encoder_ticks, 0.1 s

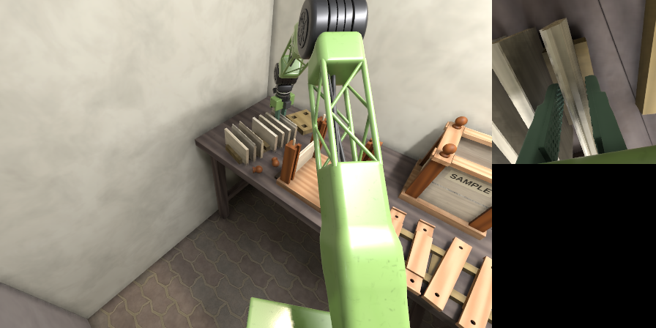R joints -12 51 80 0 49 -32, 983 203 65, 0 0 -100, 69 -72 0, 25. Torso joints 560. Base. Camera 20 209 723, 69 12 -71, 17 -99 0
1907,2633,2954,2050,2606,1688,25,560,0,0,2048

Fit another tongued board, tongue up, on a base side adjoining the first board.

1907,2632,2956,2050,2606,1688,0,560,0,0,2048
